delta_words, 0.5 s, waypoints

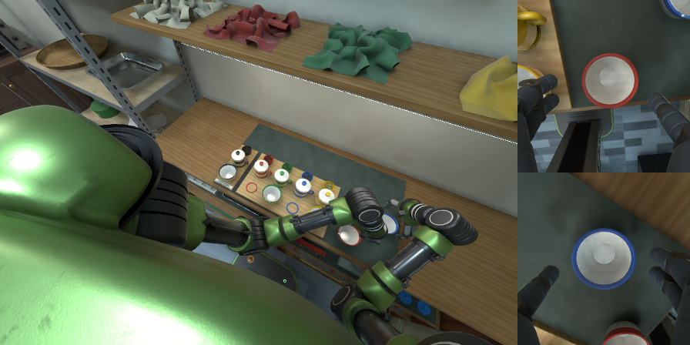R 535 687 188, 17 99 2, 12 0 -99, 98, tips 0 -58 145, 12 57 147, -12 57 146. L 357 665 149, 10 99 14, 76 1 -65, 98, tips 0 58 146, 12 -57 147, -12 -57 147. Base. Camera 1630, 0 86 51, 100 0 0

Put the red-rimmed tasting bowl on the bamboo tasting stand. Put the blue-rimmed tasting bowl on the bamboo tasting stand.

R left 1 tipaway 0t500500500i500500500m500500499 L right 11 down 23 near 7 tipaway 0 open 1t500500500i500500500m500500500 B500500500
